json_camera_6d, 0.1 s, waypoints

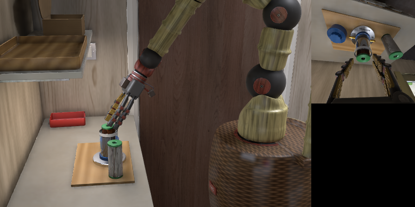R -167 61 1421, -54 84 5, 37 29 -88, 66. Base. Camera 676, 0 -95 -31
{"arm": {"position": [-0.167, 0.061, 1.421], "rotation": [0.756, 0.455, 0.470, 0.372, 0.292, -0.881], "gripper": 0.066}, "base": [0.000, 0.000, 0.000]}

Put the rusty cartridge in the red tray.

{"arm": {"position": [-0.173, 0.070, 1.421], "rotation": [0.758, 0.449, 0.473, 0.374, 0.294, -0.879], "gripper": 0.066}, "base": [0.001, 0.000, 0.000]}
